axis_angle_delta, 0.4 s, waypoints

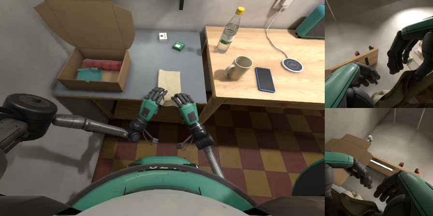R 427 -60 26, 80 43 -41, 36 20 91, 25, tips 15 27 124, 21 67 125, 4 67 125, -12 68 122, -28 69 109. L 448 1 13, 76 -50 -41, -34 22 -91, 80, tips 15 0 125, 21 -94 125, 4 -94 125, -13 -95 122, -28 -96 107. Base. Head 0 55. Camera 129 0 542, 45 0 -89, 0 -100 0

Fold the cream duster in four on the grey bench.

right position: 0.5 0.3 0.5; rotation: 0.60 0.56 -0.57 0.7; gripper: 2.6; thumb: 0.0 0.0 0.0; index: 0.0 0.0 0.0; middle: 0.0 0.0 0.0; ring: 0.0 0.0 0.0; little: 0.0 0.0 0.0
left gripper: 8.0; thumb: 0.0 0.0 0.0; index: 0.0 0.0 0.0; middle: 0.0 0.0 0.0; ring: 0.0 0.0 0.0; little: 0.1 0.0 0.0
base: 0.0 0.0 0.0
